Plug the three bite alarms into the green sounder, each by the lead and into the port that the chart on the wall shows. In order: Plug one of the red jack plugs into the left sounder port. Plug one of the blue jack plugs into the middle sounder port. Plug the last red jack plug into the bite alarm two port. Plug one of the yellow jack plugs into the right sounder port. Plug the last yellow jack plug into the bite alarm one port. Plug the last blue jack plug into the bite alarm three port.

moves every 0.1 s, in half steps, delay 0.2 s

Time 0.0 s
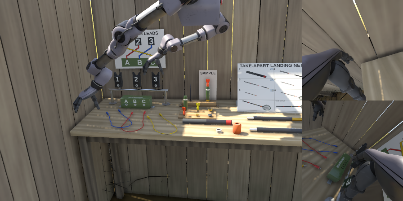C520 R490617700500600500402500521096t515488623i526605624m505606625r484606622l460602603e593546693 L397641621495600504599505513096t515512623i526395624m505394625r484394622l460398603e463537575

hold
Lm500502500
Lm500519499r501511501l500502501
Lm500544485r504542494l505524507
Lm500555462r505563467l511553495
Li500501500m500541456r503551447l512560467
Lm500518469r501522457l507538454
Lr500504479l502510466
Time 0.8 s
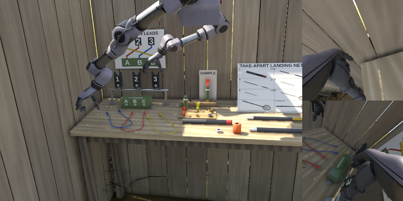C520 R490617700500600500402500521096t515488623i526605624m505606625r484606622l460602603e593546693 L397641621495600504599505513076t515512623i526395624m505447599r489450603l469439606e463537575

Li500499500m500501494r500501493l499499485
Li500501501m500500495r500500495l500499493
R499500496 L498506491500496500500t500497501i499508501
R497500487 L497516480503488500500t500493501i499512501
R495500474 L498530458503478500500t500490501i499512500
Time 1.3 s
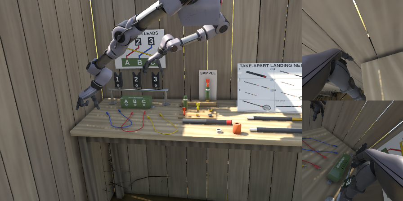C520 R490617700500600500402500521096t515488623i526605624m505606625r484606622l460602603e593546693 L397641621495600504599505513072t515512623i526395625m505457576r489461568l473462562e463537575

R495500464 L500542437503470500500t500489500i499510495
R493500458 L503550422504464502500t500490498i499510491
R490498457 L507550414504462502500t500489493i499510487
R492498463 L508540425502468503500t500489489i499509489e543562467
R494498472 L509528440502476503500t500490486i499509493
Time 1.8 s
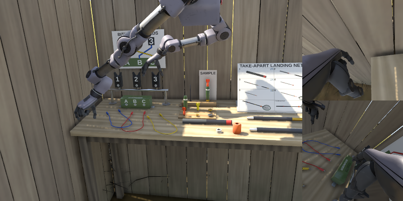C520 R489617691500600500402500521096t515488623i526605624m505606625r484606622l460602603e593555682 L397651605493600506592504538045t515497623i524417619m505456574r489460566l473462559e468548569

R497500477 L517524447501480502500t500490490i499510497
R494498479 L512520450500482503500t500490495i499510499
R490498475 L512520440499478506500t500489499i499505500
R493500465 L528528418499470506500t500490500i499505500
R497502457498498501500 L538532402499466506500t500497499i500502499
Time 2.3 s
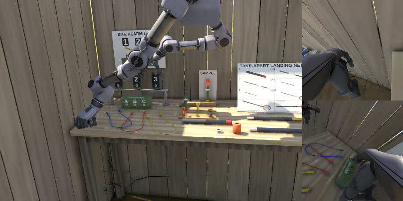C520 R487616684500600500402500521096t515488623i526605624m505606625r484606622l460602603e592564669 L399658589489599506582506558021t515480609i523432610m505456574r489460566l473462559e479562561

R496502455 L540524398499466506500t501496498i500509496m500500498r500500498l500500498
R498502458496496501500 L544518400498466507500t500504500i500502500m500500501r500500499l500501500
R503506458493494500500 L548514402496468508500t500500501m500500501r500500501l500500501
R505508461491494502500 L554508406496470508500t499498501m500500501r500500501
R508510458490492503500 L556500406496472508500t500496500
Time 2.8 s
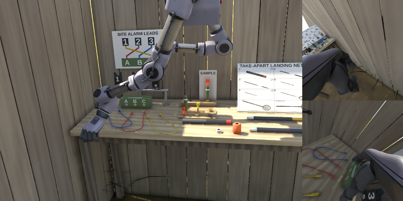C520 R486617673499600498402500519096t515488623i526605624m505606625r484606622l460602603e589570651 L410664563483598500559510580012t516474608i522438608m505457574r489460565l473463559e494573551

R511510461489492506500 L557494410497472510500t501495498i500506498m500500499r500500499l500500499
R512510463489492506500 L560490414496474511500t501489495i499512494m500500497r500500497l500500497
R513508462489492506500 L564484416496474511500t500499500i500499500m500500501r500500501l500501500
R513508462486494505500 L566478416494474512500t499503502m500500501r500500501l500500501
R515506463488494507500 L569472422494476512500
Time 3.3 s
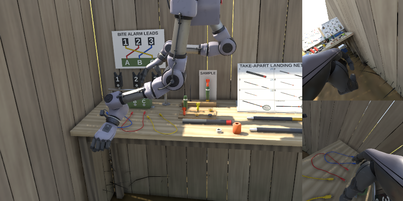C520 R488619661496599488401497512096t515488623i526605624m505606625r484606622l460602603e592570642 L426663537475596492535517592000t516465606i522445606m505456573r489460564l473462558e513580539

R515504463488494507500 L571464425494478512500
R515504461488494507500 L573458428497478512500i500499501
R516504462488496507500 L573454434497478512500
R516502465487496510500 L572448439495480514500
R516500465487496510500 L574442443497482515500
